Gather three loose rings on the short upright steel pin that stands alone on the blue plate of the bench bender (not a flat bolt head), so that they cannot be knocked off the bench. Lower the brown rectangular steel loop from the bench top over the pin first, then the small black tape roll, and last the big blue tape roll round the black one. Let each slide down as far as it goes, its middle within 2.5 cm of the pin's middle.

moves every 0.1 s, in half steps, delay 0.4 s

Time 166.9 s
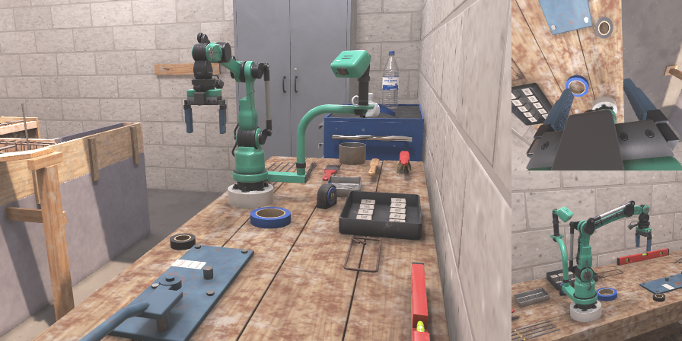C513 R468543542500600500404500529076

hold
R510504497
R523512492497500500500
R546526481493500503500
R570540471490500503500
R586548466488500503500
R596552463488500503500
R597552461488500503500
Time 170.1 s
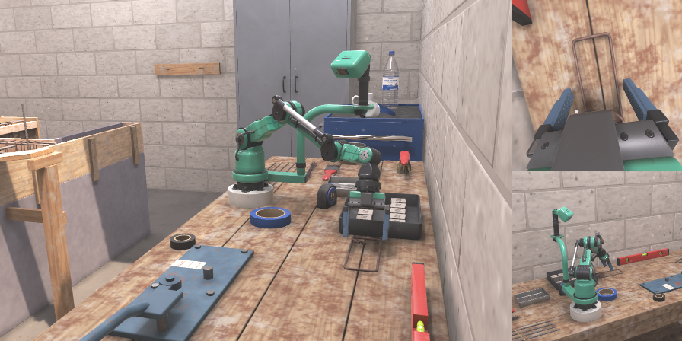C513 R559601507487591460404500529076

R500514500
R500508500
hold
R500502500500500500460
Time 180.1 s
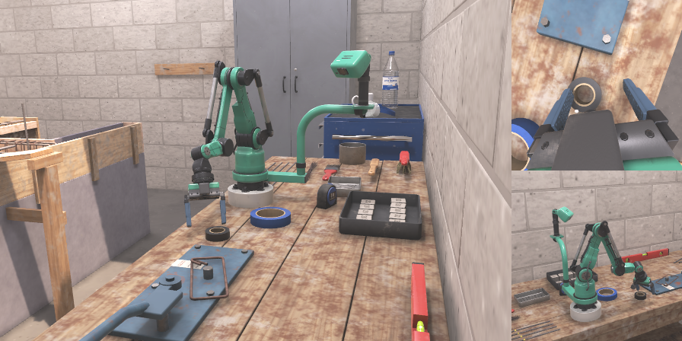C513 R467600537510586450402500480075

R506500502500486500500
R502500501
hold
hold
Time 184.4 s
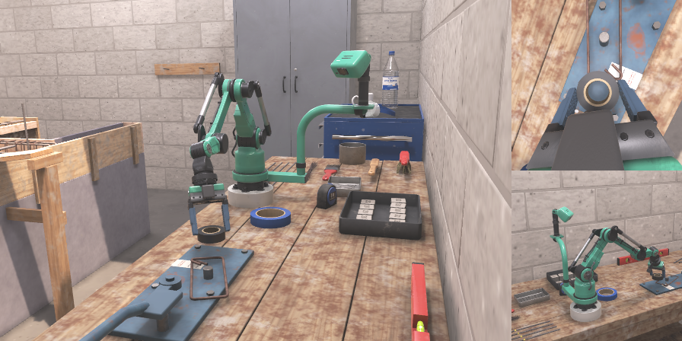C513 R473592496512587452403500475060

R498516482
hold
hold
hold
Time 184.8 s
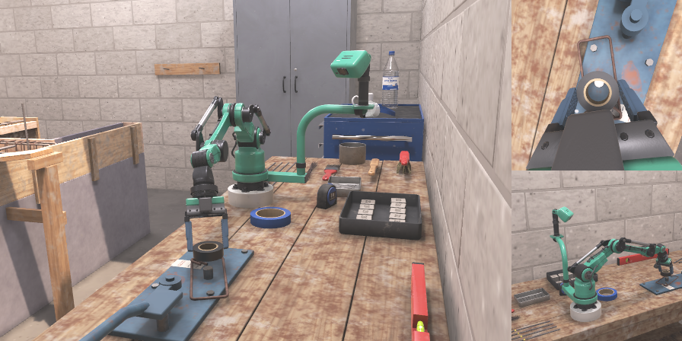C513 R473593477507587451401500487060

R498516499
R496532499
R496536499
R498528499
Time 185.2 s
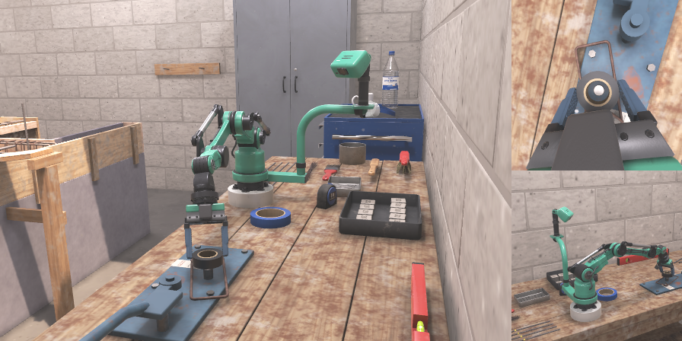C513 R473595474506587450401500488060

R503518500
R504510501
R504508501501500498500
R504508501
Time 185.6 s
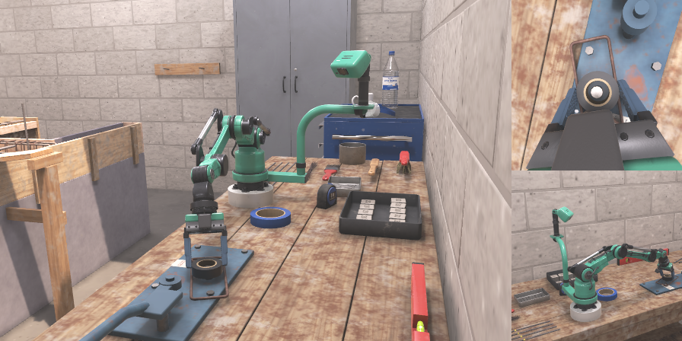C513 R473601474506587450401500488060

hold
R502502501500500500516
hold
R500500500
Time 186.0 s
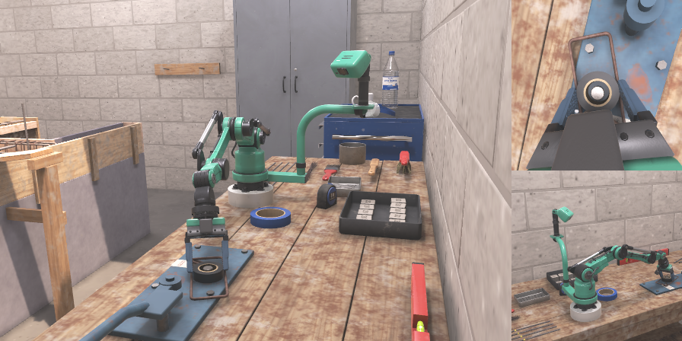C513 R473603474506587450401500488060

hold
hold
hold
hold
hold
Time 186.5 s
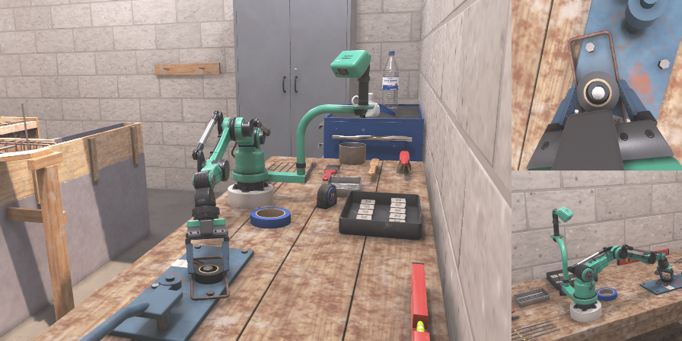C513 R473603474506587450401500488060

R502484501
R503466507500502500464
R515452528503508500500
R529450555503516500500
R540468581504524501500
R545488594506528499500
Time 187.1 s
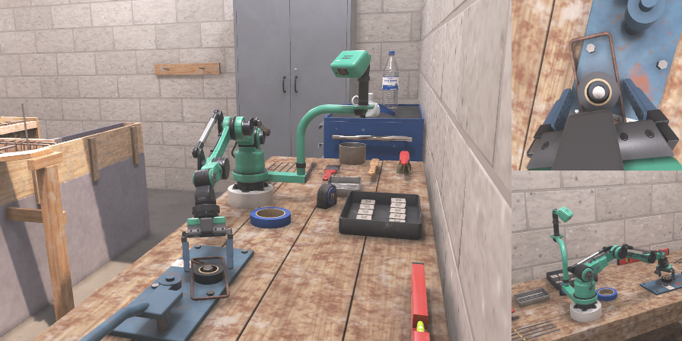C513 R474601475506587450401500488076

R551498603507530500500
R551502603507530500500
R551502603507530497500
R550502602507530497500
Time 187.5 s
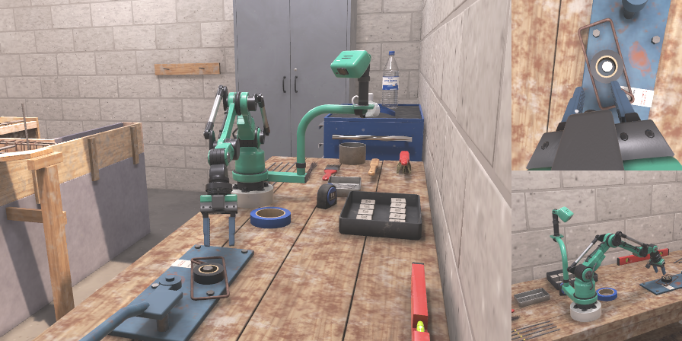C513 R478593484501588452400500499040

R553502605507530497500
R553502605507530497500
R551500603507530497500
R551500603507532497500
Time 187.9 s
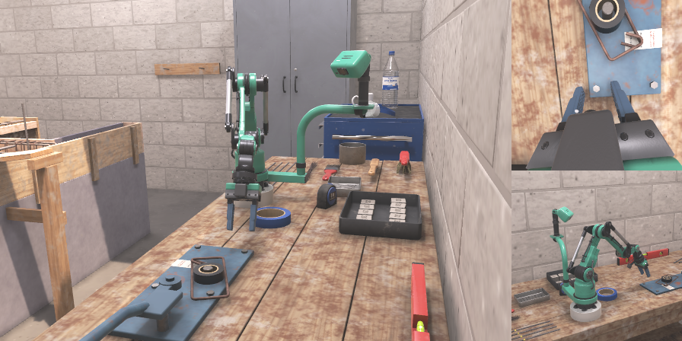C513 R490593508491590457403500522040

R552502602507532497500
R551502601507530497500
R551504601507528497500
R547508593505526496500
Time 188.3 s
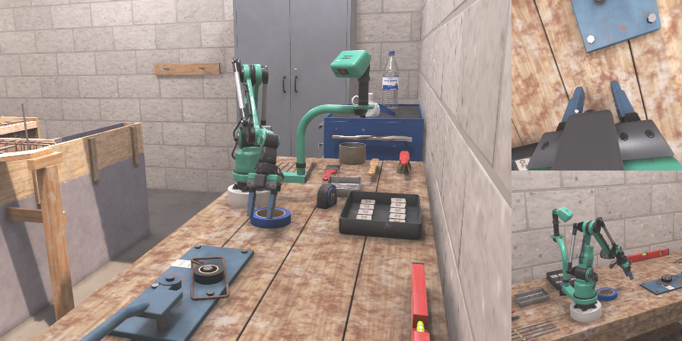C513 R501593530483592463410500543040

R535514567505520496500
R522518541504514498500
R512512518
R505504506501502498500
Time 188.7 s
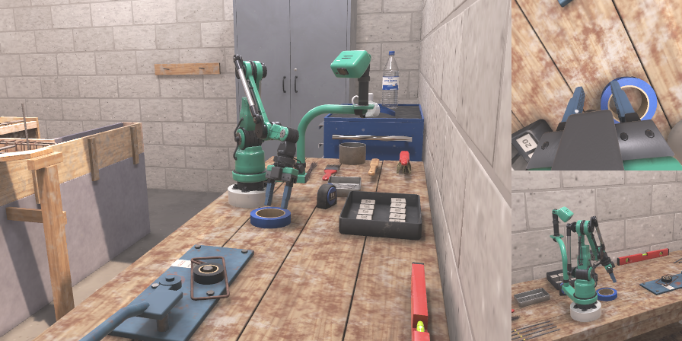C513 R511594551478593471420500560040

hold
hold
R500518500
R500534500
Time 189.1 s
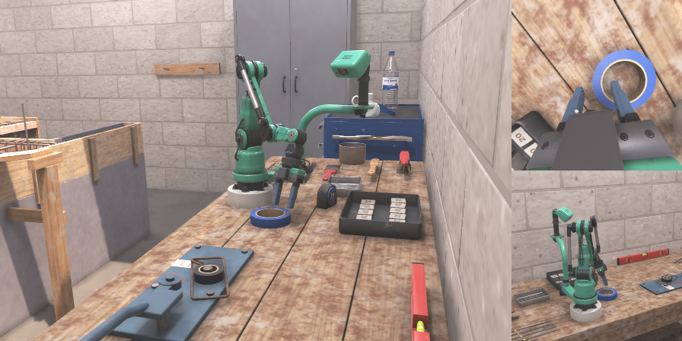C513 R515596559477594474426500567040

R500538500
R500534500
R500524500
R500516500
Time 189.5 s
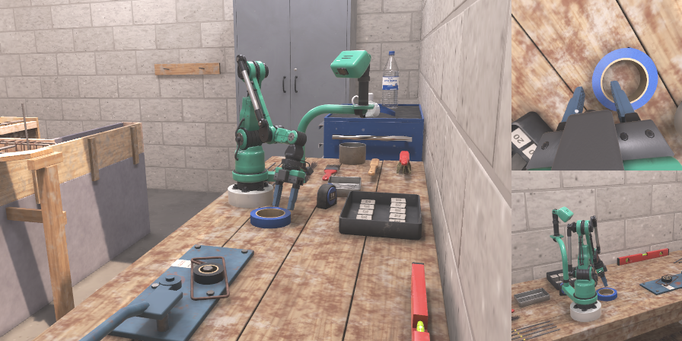C513 R515599559477594475426500567040

hold
hold
hold
R500500500500500500460
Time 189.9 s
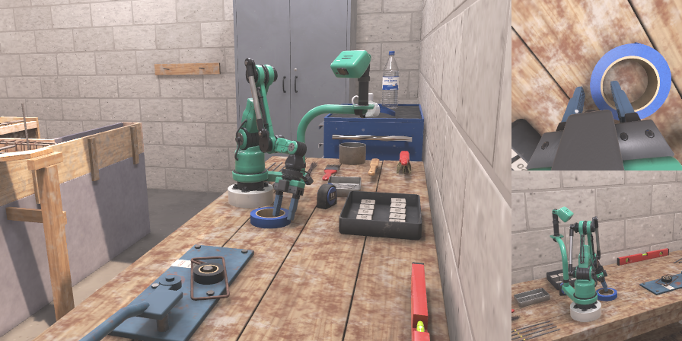C513 R515605559477594475426500567040

hold
hold
hold
hold
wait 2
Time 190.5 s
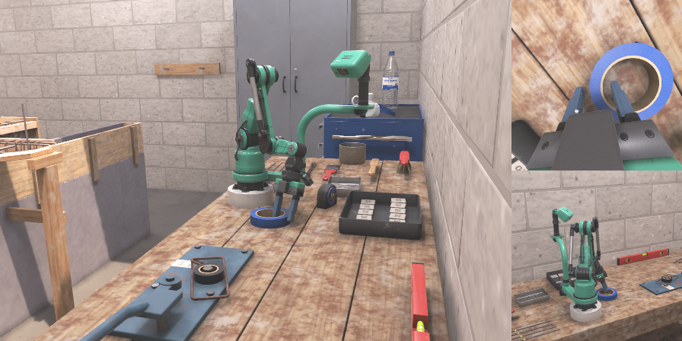C513 R515606559477594475426500567040

hold
R500486500
R500468497
R497446490500496500500
R492432477500490500500
R479442450500480500500
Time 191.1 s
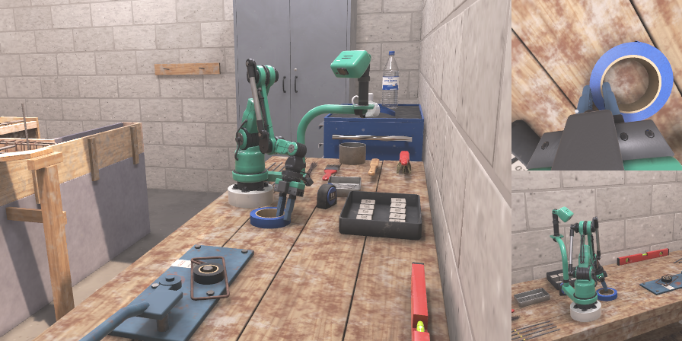C513 R515606559477594475426500567015

R471464425499470502500
R466482411499464502500
R467494409499462502500
R463500407500462500500
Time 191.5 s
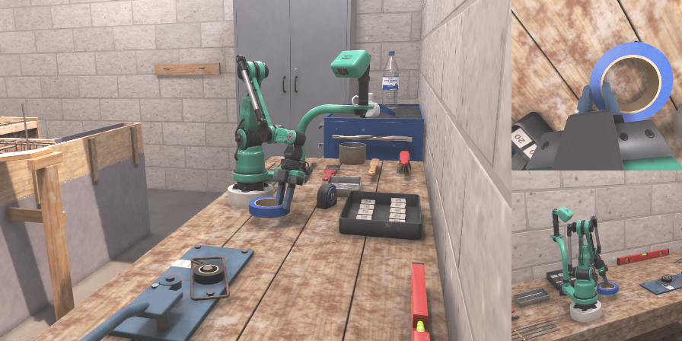C513 R514595556478594474424500565015

R463502407500462500500
R465500408500462500500
R465500408497462500500
R465502408497462500500
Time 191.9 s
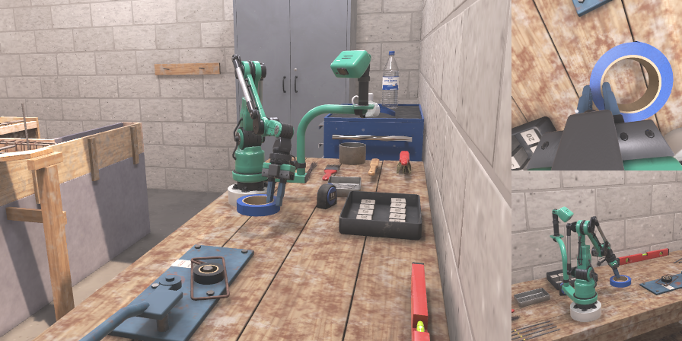C513 R508590540485594470411500545015

R467502409500462500500
R465502408500464500500
R465502408499464502500
R465502408499462502500
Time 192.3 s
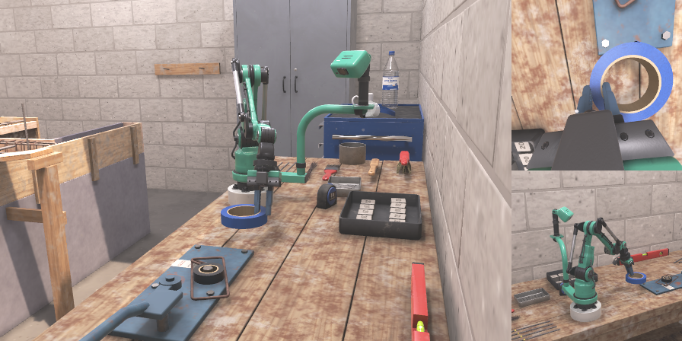C513 R500590521494594467402500519015

R466502411500462500500
R466504414500464500500
R469508416500466500500
R479516440498476499500
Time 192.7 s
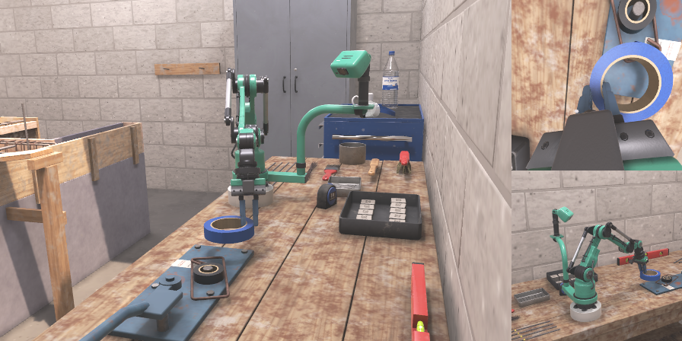C513 R493590502502594466400500493015

R489520465497484500500
R496516482
R497508493
hold
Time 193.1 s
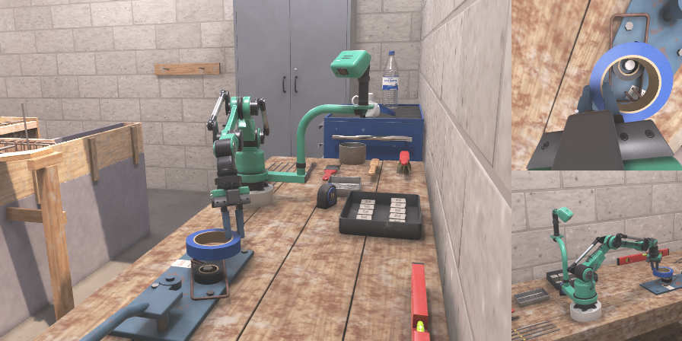C513 R486591484511594468405500468015

hold
R499514502
R499526502
R499530502
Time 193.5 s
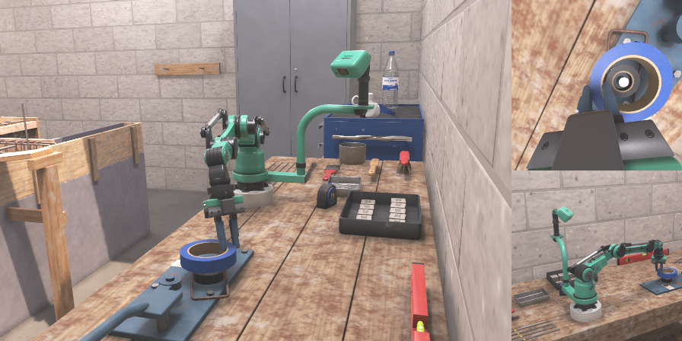C513 R484593479513594468408500461015

R500526500
R500518500
R500512500500500500513
hold
